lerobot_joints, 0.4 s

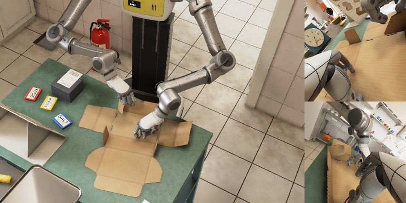R joints 47 30 -59 109 41 -51 20, 595 73 910, 11 21 -97, 47 85 23, 22, tips 15 23 122, 17 77 123, 6 47 80, -11 43 72. L joints 41 45 -50 94 59 -52 1, 687 194 833, 1 0 -100, -69 72 -1, 38, tips 13 -13 128, 16 -88 129, 6 -47 80, -11 -43 71. Torso joints 753. Base. Camera 1778 466 2362, -64 -15 -75, -28 96 5
{"right_j1.pos": 46.7, "right_j2.pos": 29.7, "right_j3.pos": -59.4, "right_j4.pos": 108.7, "right_j5.pos": 40.9, "right_j6.pos": -51.3, "right_j7.pos": 19.8, "right_grip.pos": 22, "right_thumb_x.pos": 15.2, "right_thumb_y.pos": 23.4, "right_thumb_z.pos": 122.3, "right_index_x.pos": 17.1, "right_index_y.pos": 77.2, "right_index_z.pos": 123.2, "right_middle_x.pos": 6.5, "right_middle_y.pos": 46.9, "right_middle_z.pos": 80.2, "right_ring_x.pos": -10.8, "right_ring_y.pos": 43.3, "right_ring_z.pos": 71.9, "left_j1.pos": 41.5, "left_j2.pos": 45.2, "left_j3.pos": -50.1, "left_j4.pos": 93.8, "left_j5.pos": 59.3, "left_j6.pos": -51.6, "left_j7.pos": 1.0, "left_grip.pos": 37, "left_thumb_x.pos": 13.0, "left_thumb_y.pos": -13.1, "left_thumb_z.pos": 127.6, "left_index_x.pos": 16.3, "left_index_y.pos": -87.9, "left_index_z.pos": 129.4, "left_middle_x.pos": 6.5, "left_middle_y.pos": -47.2, "left_middle_z.pos": 80.0, "left_ring_x.pos": -10.6, "left_ring_y.pos": -43.4, "left_ring_z.pos": 71.4, "t1.pos": 753.3, "forward.pos": 0.0, "left.pos": 0.0, "turn_left.pos": 0.0}

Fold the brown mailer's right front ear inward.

{"right_j1.pos": 39.6, "right_j2.pos": 23.7, "right_j3.pos": -58.1, "right_j4.pos": 114.7, "right_j5.pos": 19.2, "right_j6.pos": -66.5, "right_j7.pos": 38.3, "right_grip.pos": 22, "right_thumb_x.pos": 15.4, "right_thumb_y.pos": 23.2, "right_thumb_z.pos": 122.6, "right_index_x.pos": 17.0, "right_index_y.pos": 77.4, "right_index_z.pos": 122.9, "right_middle_x.pos": 6.4, "right_middle_y.pos": 47.7, "right_middle_z.pos": 80.4, "right_ring_x.pos": -10.8, "right_ring_y.pos": 43.5, "right_ring_z.pos": 71.6, "left_j1.pos": 40.7, "left_j2.pos": 44.1, "left_j3.pos": -50.7, "left_j4.pos": 91.7, "left_j5.pos": 59.1, "left_j6.pos": -50.2, "left_j7.pos": -0.1, "left_grip.pos": 23, "left_thumb_x.pos": 14.9, "left_thumb_y.pos": -26.6, "left_thumb_z.pos": 127.8, "left_index_x.pos": 16.0, "left_index_y.pos": -88.5, "left_index_z.pos": 130.8, "left_middle_x.pos": 6.9, "left_middle_y.pos": -47.2, "left_middle_z.pos": 80.1, "left_ring_x.pos": -10.4, "left_ring_y.pos": -43.4, "left_ring_z.pos": 71.7, "t1.pos": 752.0, "forward.pos": -0.1, "left.pos": 0.0, "turn_left.pos": 0.0}
